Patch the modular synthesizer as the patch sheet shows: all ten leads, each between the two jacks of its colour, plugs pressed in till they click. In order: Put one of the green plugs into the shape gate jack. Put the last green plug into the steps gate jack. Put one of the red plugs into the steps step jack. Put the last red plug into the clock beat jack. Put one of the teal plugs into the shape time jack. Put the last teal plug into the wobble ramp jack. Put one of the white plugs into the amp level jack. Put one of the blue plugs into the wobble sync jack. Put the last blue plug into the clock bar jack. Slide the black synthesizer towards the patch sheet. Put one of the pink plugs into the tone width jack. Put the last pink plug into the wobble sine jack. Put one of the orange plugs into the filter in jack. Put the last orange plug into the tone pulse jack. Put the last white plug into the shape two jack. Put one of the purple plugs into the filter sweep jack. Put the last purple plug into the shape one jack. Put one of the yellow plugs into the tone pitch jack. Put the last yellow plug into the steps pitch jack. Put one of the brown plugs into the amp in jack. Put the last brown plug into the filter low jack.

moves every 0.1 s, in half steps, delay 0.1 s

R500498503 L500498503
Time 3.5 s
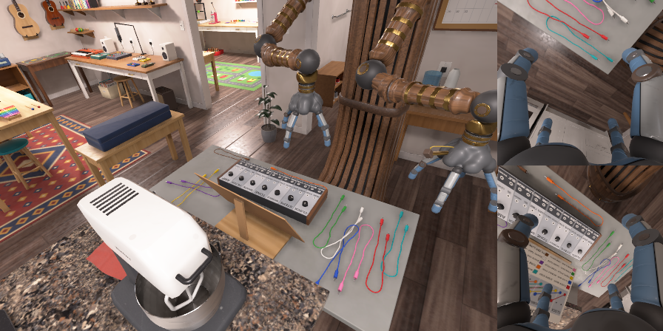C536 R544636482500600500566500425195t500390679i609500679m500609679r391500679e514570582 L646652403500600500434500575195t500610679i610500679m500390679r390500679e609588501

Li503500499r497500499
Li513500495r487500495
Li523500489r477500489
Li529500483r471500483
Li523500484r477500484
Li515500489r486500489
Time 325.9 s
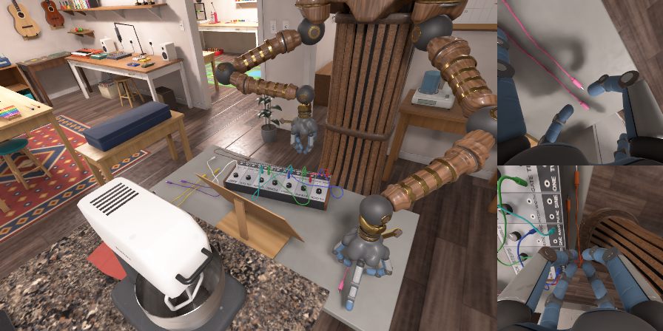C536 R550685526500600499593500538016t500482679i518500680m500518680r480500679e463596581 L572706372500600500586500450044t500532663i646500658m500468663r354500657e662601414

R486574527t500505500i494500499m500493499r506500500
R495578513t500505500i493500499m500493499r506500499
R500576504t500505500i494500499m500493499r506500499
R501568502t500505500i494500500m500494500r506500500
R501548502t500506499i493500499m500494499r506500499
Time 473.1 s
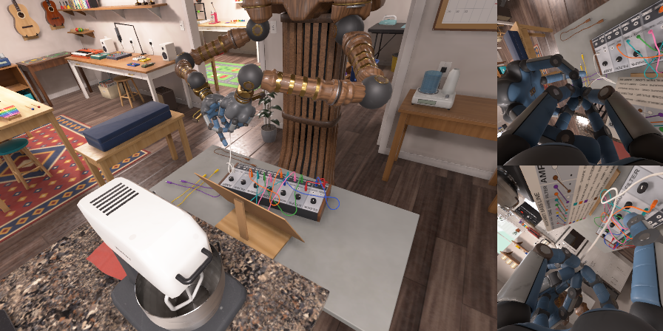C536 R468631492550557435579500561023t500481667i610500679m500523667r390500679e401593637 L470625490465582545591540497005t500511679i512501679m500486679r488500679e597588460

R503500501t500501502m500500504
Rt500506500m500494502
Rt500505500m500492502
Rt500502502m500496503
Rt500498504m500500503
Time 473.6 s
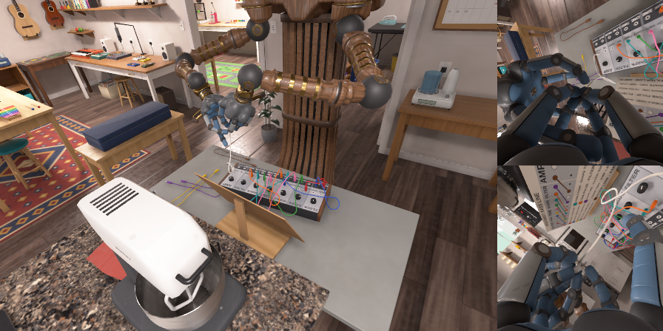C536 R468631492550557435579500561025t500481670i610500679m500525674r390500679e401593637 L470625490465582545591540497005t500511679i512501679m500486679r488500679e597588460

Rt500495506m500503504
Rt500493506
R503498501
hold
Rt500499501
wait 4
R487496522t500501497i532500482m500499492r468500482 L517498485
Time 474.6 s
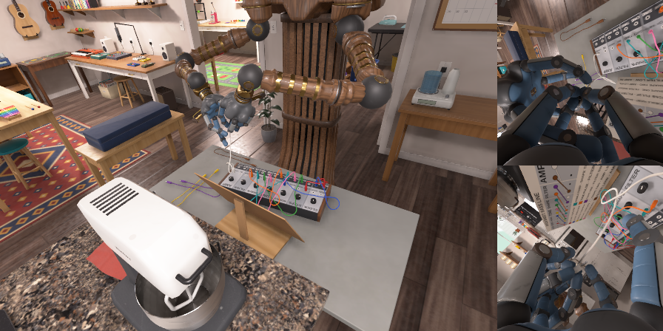C536 R468631492550557435579500561035t500473679i610500679m500528679r390500679e401593637 L470625490465582545591540497005t500511679i512501679m500486679r488500679e597588460

R468492547t500498488i528500486m500504484r471500484 L530498467
R456488564t500494487i525500486r476500486e503500568 L539498454
R453490568502500499500t500494490i513500490r487500491e505498569 L542500450e528498497
R466502548506502499500i508500493r492500494 L526508462496504502500
R486518525513506498500t500500498r494500495 L506522477492510502500
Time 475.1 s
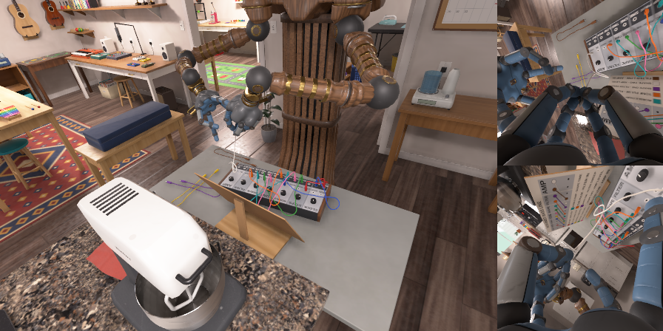C536 R457629506549558435580500560043t500468665i641500662m500531663r358500661e402592655 L478625479465582545591541497005t500511679i512501679m501486679r488500679e604589460

R488540521525512496500t500500499i503500497 L494548474485518501500
R484558530536518496500t500500499e488460490 L490566467477524503500e469502500
R479570539540524496500t500500499r499500499e485452487 L494578479472530503500e472504503
R479574544541530497500 L507584496471534501500e479510504
R480574546542532499500 L523578529471536501500e496514504
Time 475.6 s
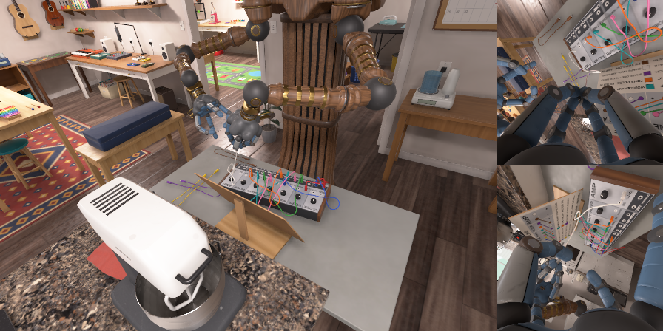C536 R452645514542573446588481543043t500469664i646500657m500532663r354500658e399583654 L477642473473589537587539469005t500511679i512501679m501486679r488500679e599591461

R479576544541532502500 L535566556471536501500e506512504
R478576542540532505500 L541556573472536498500e505506502
R478578542540534505500 L542548580474538497500e498502501
R478578542538538505500 L543542581477538494500e491498500
R478578542536538509500 L543540581479538493500e484496499
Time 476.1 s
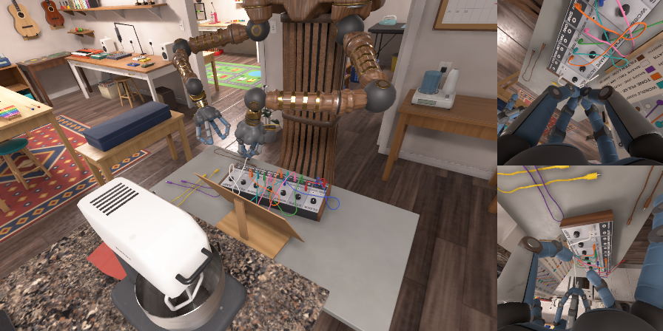C536 R445667527526590466596473503043t500469663i646500657m500532663r354500657e397577647 L486659489484597520569526432005t500511679i512501679m501486679r488500679e601593461

R480578541534538510500 L541542582479538493500e475494499
R479580539533540513500 L542548580480540492500
R482580536532540515500 L537560571481540489500
R486582534529538514500 L531570558483538488500
R488582526525534514500 L519576538489526492500
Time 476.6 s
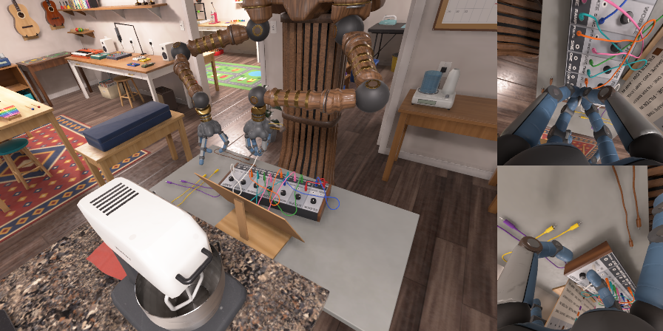C536 R438690539508599490591488460043t500469663i646500657m500532663r354500657e398582635 L497674509496600504539505408005t500511679i512501679m501486679r488500679e592593462

R493576517518526513500 L508576516494514496500e475526512
R499556507509514509500 L504558503e487520509
R504534503 L504534500
R504514503 L504514503500500500500
hold
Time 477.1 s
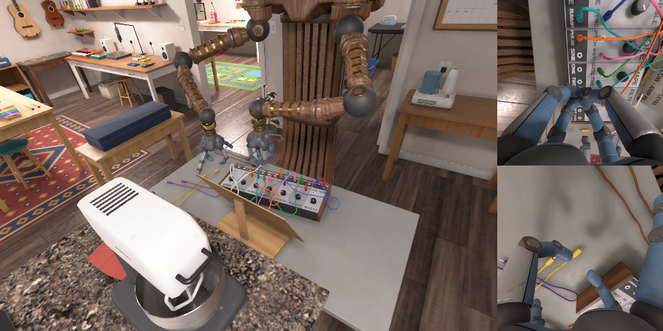C536 R436707542500600500583500445043t500469663i646500657m500532663r354500657e401590629 L499690513500600500530500405005t500511679i512501679m501486679r488500679e589598464

hold
R502498499 L502500499
hold
hold
hold
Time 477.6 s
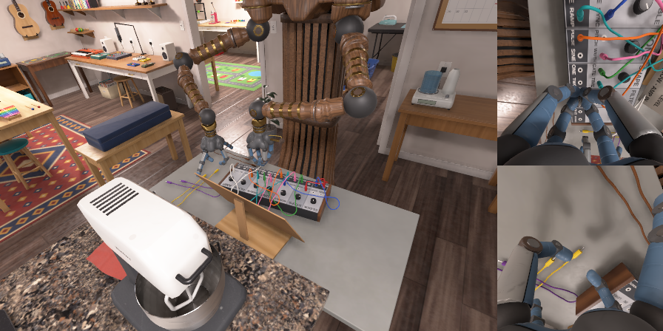C536 R436707542500600500584500445043t500469663i646500657m500532663r354500657e401590629 L499690513500600500530500405005t500511679i512501679m501486679r488500679e588598464

L504498498
hold
L503500501
hold
hold
hold
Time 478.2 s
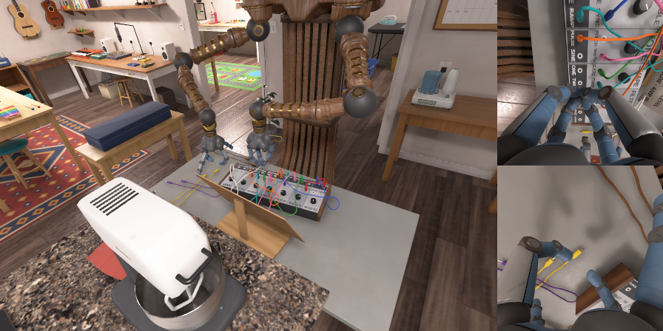C536 R436707542500600500584500445043t500469663i646500657m500532663r354500657e401590629 L499691512500600500530500405005t500511679i512501679m501486679r488500679e589598464

L502510499
L503520496
L503522496
L504516498
L503510501
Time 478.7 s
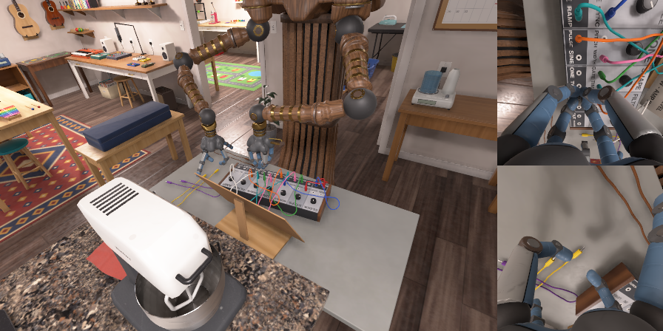C536 R436707542500600500584500445043t500469663i646500657m500532663r354500657e401590629 L499695512500600500530500405005t500511679i512501679m501486679r488500679e589601465

L501506502
L499504503
L499504503
L501506502
L503506501
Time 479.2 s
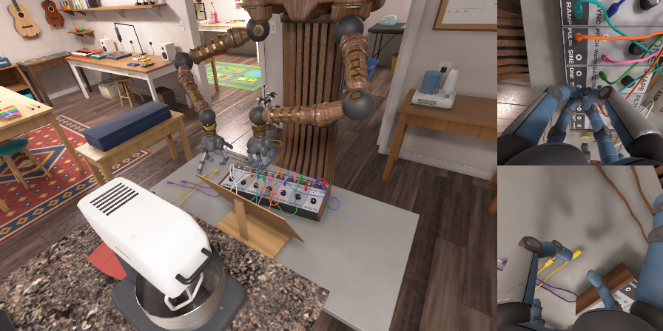C536 R436707542500600500584500445043t500469663i646500657m500532663r354500657e401590629 L498697512500600500530500405005t500511679i512501679m501486679r488500679e588602465

L504504500
L504504500
hold
hold
L503508501t500465472i451499456m499548457r548500456
L503512501t500462469i448499450m499551451r551500451
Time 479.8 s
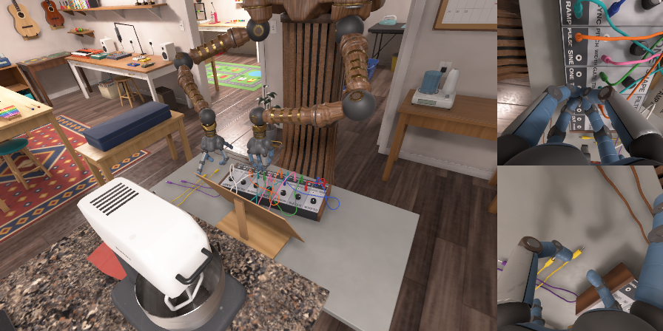C536 R436707542500600500584500445043t500469663i646500657m500532663r354500657e401590629 L498698512500600500530500405005t500511679i512501679m501486679r488500679e589602466

L503514501t500461468i448499449m499552450r552501449
L503514501
L503516501r552501449
L503520501
hold
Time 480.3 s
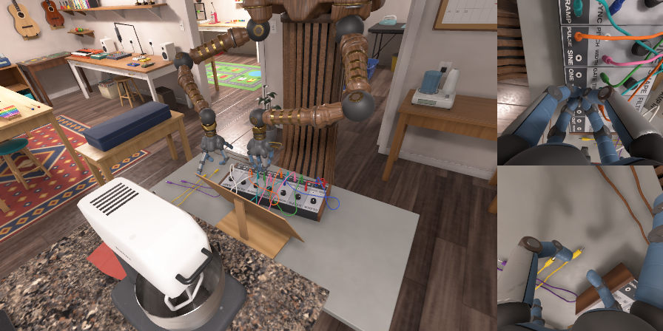C536 R436707542500600500584500445043t500469663i646500657m500532663r354500657e401590629 L498699512500600500530500405004t500510678i512500679m501486679r489499678e588603466

hold
L503506501
L503502501
hold
hold
L503498501
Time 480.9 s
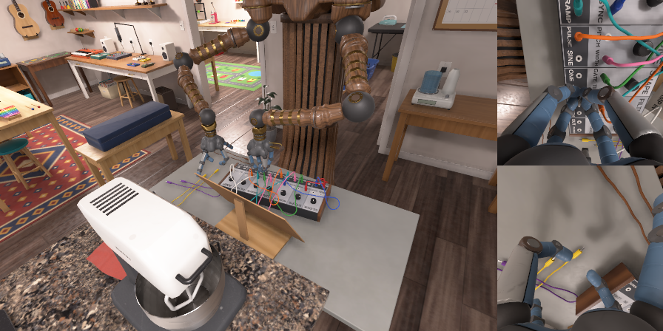C536 R436707542500600500584500445043t500469663i646500657m500532663r354500657e401590629 L498700512500600500530500405004t500510679i512500679m501486679r489499678e588603466

hold
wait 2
R500488500500504500500 L503500501t500462468
R492480497500510500500 Lt500471476i457500462m499543462r542501462
R475478490500524500500 Lt500498493i487500487m499514487r512501487
R455480482500540500500 L502498499t500518499i517499498m499484498r482501499
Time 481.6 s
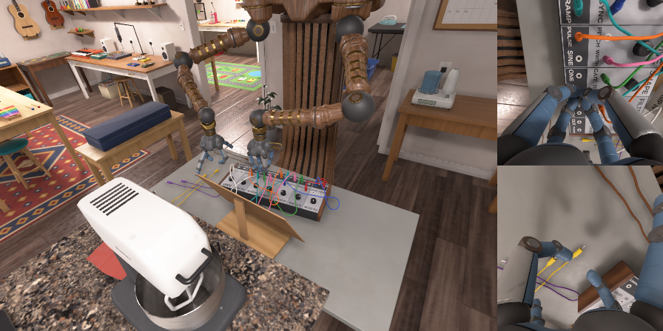C536 R434704541500600500580500440043t500469663i646500657m500532663r354500657e400589630 L499700512500600500530500405005t500511678i512501679m501486679r488500678e589604466

R444482477500548500500 L502496499t500522500i524499500m499477500r475500501
R437482473500552500500e503506492 L502488499t500526502i527498502m499474502r472499503
R437484473500554500500e503506487 L503486501t500514502i517500503m500485503r484500503
R436486474501556502500e503508487 L503478501t500504501i505500501m500496501r492500501
R436486474501556502500e504510485 L502454499i499500501m500501501
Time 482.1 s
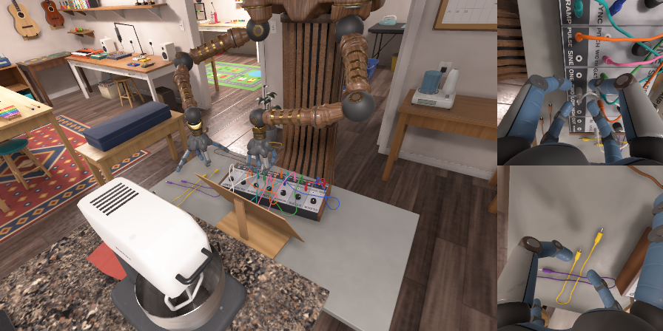C536 R417700534501600500542500409043t500469663i646500657m500532663r354500657e401591630 L499698512500600500530500405056t500538678i538500678m500462678r464499678e589602466

R435486472498554501500e505508482 L502428499r498501501
R436488474498554501500 L503412501t500499500r501500500
R436490474499554503500 L506406499i499500500r503500500
R436496474499554503500 L515406495
R438504475499552503500e509512464 L526412489e522448480
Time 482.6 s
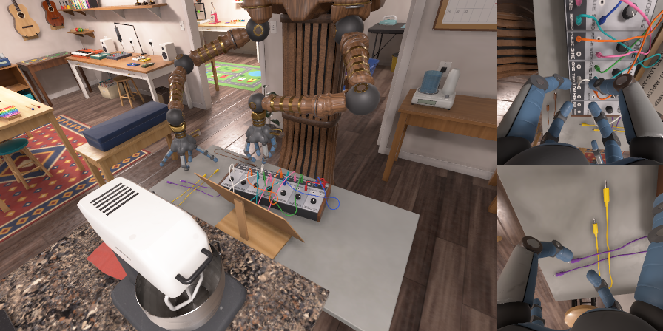C536 R398697527501600500490500401043t500469663i646500657m500532663r354500657e402594625 L499676511499600500530500405052t500536679i536500679m500464679r463500679e591591461

R453522481501544502500e511518463 L546440480
R469538487499536503500e514528466 L561470470
R487540493499520503500 L555490475
R497532499 L535498485
R503518501 L517500494
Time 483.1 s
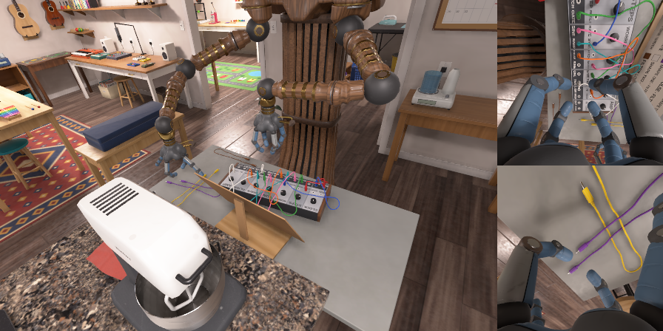C536 R388705523501600501458501409043t500469663i646500657m500532663r354500657e405599619 L511665506499600500530500405052t500536679i536500679m500464679r464500679e604584459

hold
hold
hold
hold
hold
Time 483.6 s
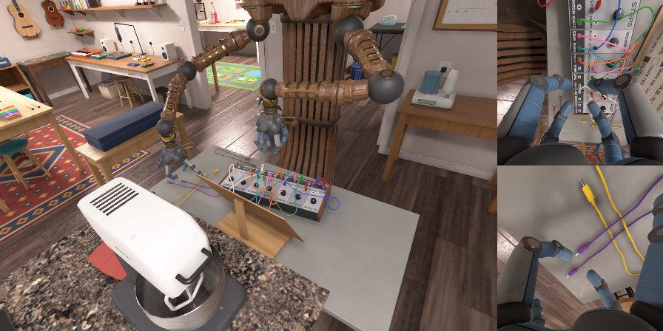C536 R388707523500600500459500409043t500469663i646500657m500532663r354500657e405600619 L512665505500600500530500405052t500536679i536500679m500464679r464500679e605584459

hold
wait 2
R503516501500502500500t500506500m500495500
R502536499500504500500
R502546499500504500500t500506500m500495500
R500542500t500505500m500495500
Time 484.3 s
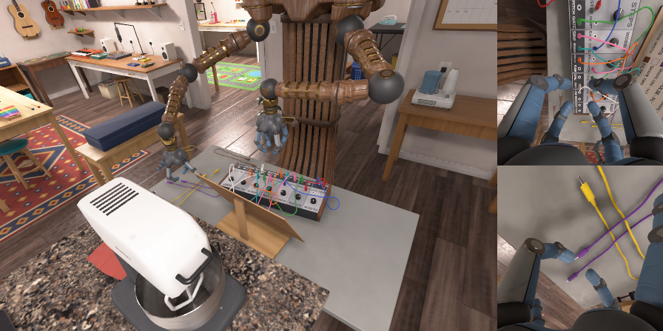C536 R388714522500600501457501410033t500474663i646500657m500527663r354500657e407604617 L512665505500600500530500405052t500536679i536500679m500464679r464500679e605584459

R501526502m500495500e509512487
R503508501t500503498i499500501m500496498r501500501e504502489
R503506501498500501500t500509494i496500503m500487492r506500505e504504491
R503514501t500501500i501500500m500498500r499500500
R501512502i501500499m500501502
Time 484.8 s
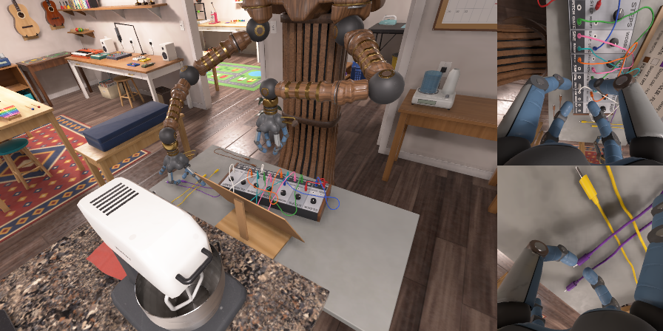C536 R388719522500600500456500410015t500483660i644500659m500517659r357500660e408606616 L512665505500600500530500405052t500536679i536500679m500464679r464500679e605584459

R503506501
Rt500498501
Ri504500496
R501498502i505500495
Ri506500495
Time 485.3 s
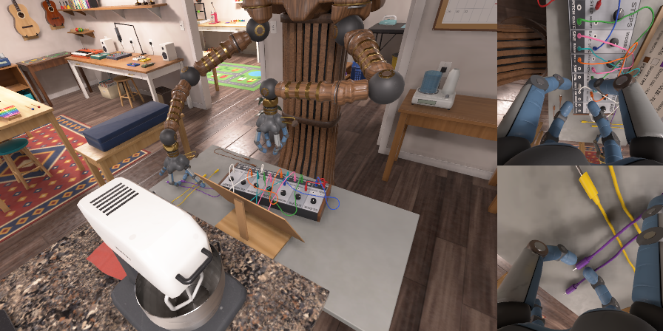C536 R388720522500600500456500410023t500478663i642500661m500522663r354500657e409607616 L512665505500600500530500405052t500536679i536500679m500464679r464500679e605584459

hold
R503498501
Ri502500498
Rt500501500
Rt500505500m500495500
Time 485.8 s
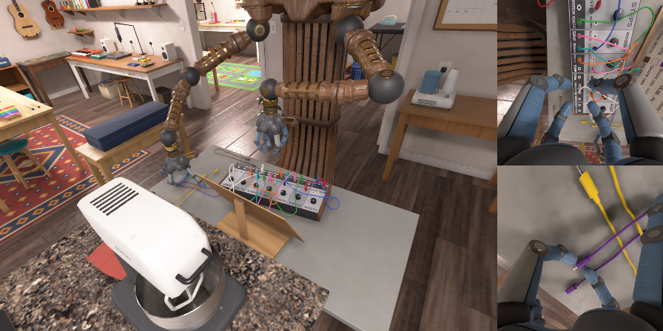C536 R388720522500600500456500410023t500479663i645500659m500522663r354500657e409607616 L512665505500600500530500405052t500536679i536500679m500464679r464500679e605584459

hold
Rt500505500m500495500
Rt500505500m500495500
Rt500505500m500495500
Rt500505500m500495500
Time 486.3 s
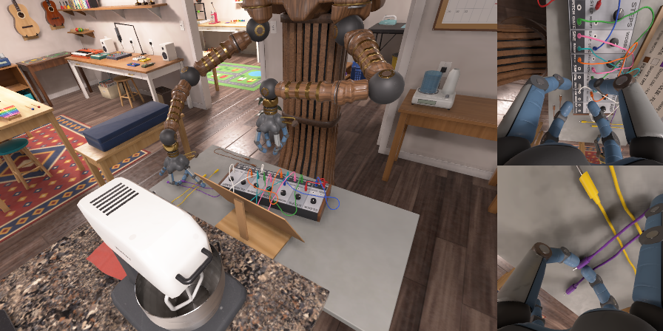C536 R388720522500600500456500410009t500486663i644500660m500515663r354500657e409607616 L512665505500600500530500405052t500536679i536500679m500464679r464500679e605584459

Rt500503500m500498500
Rt500502498i501500499m500496497r501500501
Rt500505496i498500501m500492494r507500506
Rt500506495i494500505m500490493
Ri492500507r508500506
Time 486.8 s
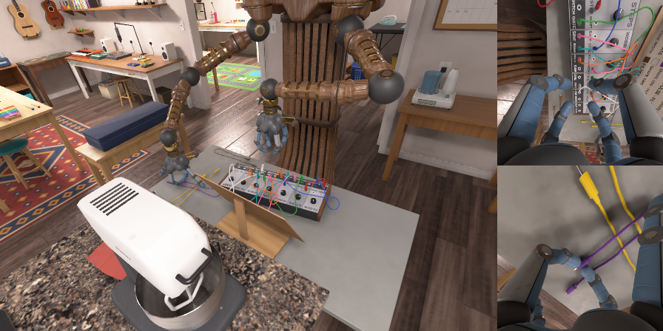C536 R388720522500600500456500410005t500489663i640500663m500513663r359500661e409607616 L512665505500600500530500405052t500536679i536500679m500464679r464500679e605584459

Ri492500506r508500506
Ri492500506r508500506
Ri492500506r508500505
Ri492500506r508500505
R501492502t500512491i495500504m500481486r508500505
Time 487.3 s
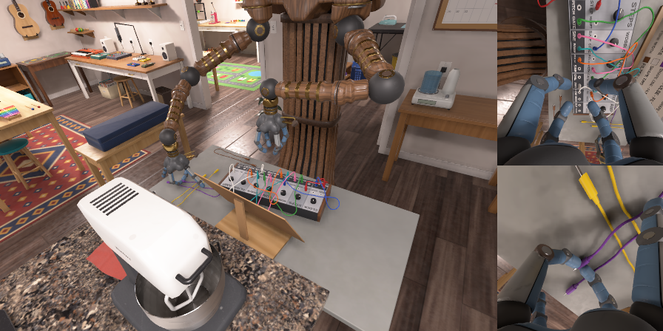C536 R388720522501600500456500410005t500489663i637500665m500513663r370500670e409607616 L512665505500600500530500405052t500536679i536500679m500464679r464500679e605584459

R501482502t500520483i496500503m500471473r507500504
R501462502500502500500t500523478i496500503m500467465r508500504
R500438500496502497500m500466465r506500503
R498418501492504493500t500523478i498500501m500466464r505500503e481468525
R495412503489508487500i498500501m500465464r504500502e481468534
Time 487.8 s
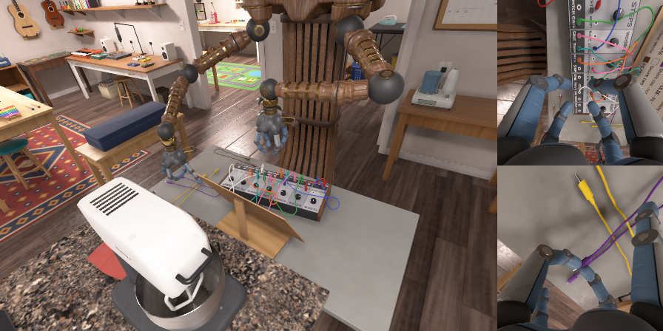C536 R388708522503600497455498411003t500490662i631500670m500513663r380500675e405601622 L512665505500600500530500405052t500536679i536500679m500464679r464500679e605584459

R490410503486510485500t500523477m500465463r504500502e485474537
R487410502486510485500i496500502
R487408502486510485500i495500503r502500501
R488410504487508482500i494500503
R486410503487508482500i494500503e492482524
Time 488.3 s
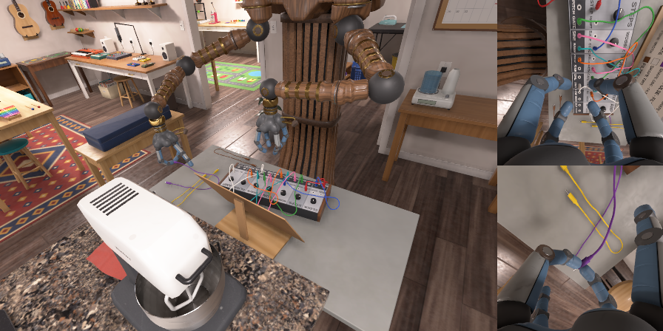C536 R385683522516597483446494416003t500490662i625500673m500513663r384500677e402595634 L512665505500600500530500405052t500536679i536500679m500464679r464500679e605584459

R486410503487510482500e492480520
R487408502487510482500i495500502e494482519
R487410502487508482500i495500502e495484513
R487416502487508482500e496486509
R489422501489508483500i497500502 L503500501
